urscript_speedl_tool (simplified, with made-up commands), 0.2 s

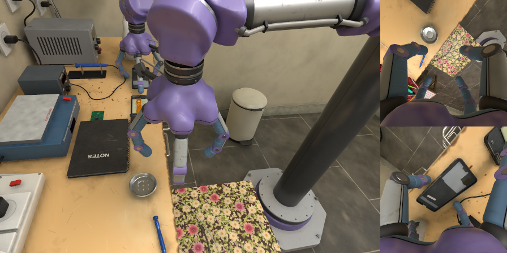R -171 497 832, -1 100 0, -98 -1 -18, 90, tips 0 -55 178, 146 0 157, 0 55 179, -146 0 157. L 3 360 307, 0 100 0, -4 0 100, 109, tips 0 65 179, 64 0 179, 0 -64 179, -64 0 179. Camera 1264, 5 68 73, 100 -8 0

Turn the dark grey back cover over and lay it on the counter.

right: speedl(in_tool([-0.001, 0.003, -0.020, 0.00, 0.00, 0.00]), a=5)
right: rq_move(140)
right: set_thumb([0.000, 0.013, 0.000])
right: set_index([0.000, 0.000, 0.000])
right: set_middle([-0.001, -0.014, 0.001])
right: set_ring([0.000, 0.000, 0.000])
left: speedl(in_tool([0.000, 0.000, 0.000, 0.00, 0.00, 0.00]), a=5)
left: rq_move(112)
left: set_thumb([0.000, 0.000, 0.000])
left: set_index([0.000, 0.000, 0.000])
left: set_middle([0.000, 0.000, 0.000])
left: set_ring([0.000, 0.000, 0.000])
